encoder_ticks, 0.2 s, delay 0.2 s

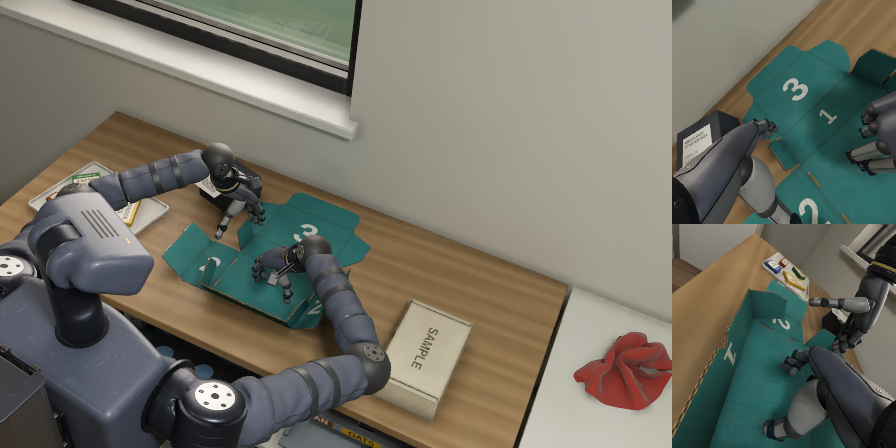R joints 70 25 -79 80 89 -55 -30, 566 -4 796, 1 0 -100, 21 98 1, 74, tips 15 1 124, 24 92 125, 6 88 125, -10 40 65, -22 40 58. L joints 71 27 -63 71 65 -85 35, 629 141 843, -38 -8 -92, -92 10 37, 96, tips 15 28 113, 21 -122 114, 4 -123 115, -12 -123 111, -29 -120 90. Torso joints 601. Base. Camera -409 -649 2160, 64 33 -70, 52 -85 8
2847,2335,1145,2963,3064,1420,1706,74,15,1,124,24,92,125,6,88,125,-10,40,65,-22,40,58,2854,2352,1326,2857,2783,1086,2449,96,15,28,113,21,-122,114,4,-123,115,-12,-123,111,-29,-120,90,601,0,0,2048

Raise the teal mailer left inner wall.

2833,2329,1136,2943,3062,1422,1691,73,15,3,125,24,91,125,6,91,125,-10,40,65,-21,40,58,2837,2368,1326,2900,2777,1085,2473,96,15,29,113,21,-122,114,4,-123,115,-12,-123,111,-29,-119,90,600,0,0,2048
